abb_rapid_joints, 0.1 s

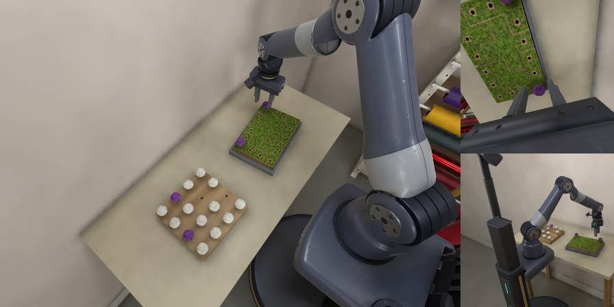R joints 26 52 75 0 53 56, 529 -224 111, 0 0 -100, 99 14 0, 41. Torso joints 540. Base. Camera 228 332 770, 33 -40 -86, -78 -63 -1
MoveAbsJ [25.6,52.2,75.1,0.2,52.6,56.5], vmax, fine, tool0;
g_MoveTo 41.1;
Set_torso [539.6];
Set_base [0.0,0.0,0.0];

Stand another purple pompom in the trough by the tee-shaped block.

MoveAbsJ [19.8,49.6,79.8,0.2,50.4,62.2], vmax, fine, tool0;
